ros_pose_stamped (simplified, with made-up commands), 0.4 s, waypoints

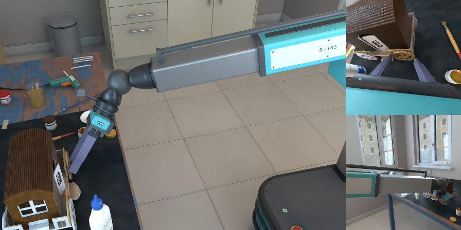R 963 -52 45, 60 34 -72, 3 -91 -41, 77. Camera 852 723 806, -18 -76 -63, -97 23 0
pose: {position: {x: 0.9632, y: -0.0518, z: 0.0451}, orientation: {x: -0.926, y: 0.052, z: -0.313, w: 0.203}}
gripper: {position: 0.0773}

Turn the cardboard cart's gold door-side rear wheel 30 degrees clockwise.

pose: {position: {x: 0.9619, y: -0.0520, z: 0.0455}, orientation: {x: -0.926, y: 0.052, z: -0.313, w: 0.203}}
gripper: {position: 0.0873}
